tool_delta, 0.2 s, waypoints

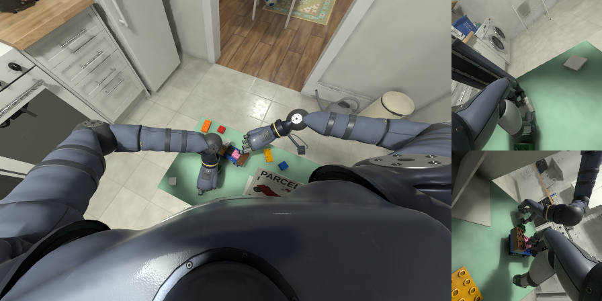R 97 592 259, -34 93 17, -84 -21 -51, 52, tips 15 1 124, 15 93 125, 6 44 74, -10 40 66, -21 39 60. L -86 654 120, 0 100 1, 23 -1 97, 16, tips 17 -24 107, 18 -66 108, 6 -44 68, -10 -40 61, -21 -40 56. Base. Head -13 67. Camera 655, 0 92 39, 100 0 0

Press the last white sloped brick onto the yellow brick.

R501498503501500500498t500500500i502496500m501500500r500500499l500500500 L501500498500500500485t500495498i501509496m500500499r500500498l500499498 B500500500
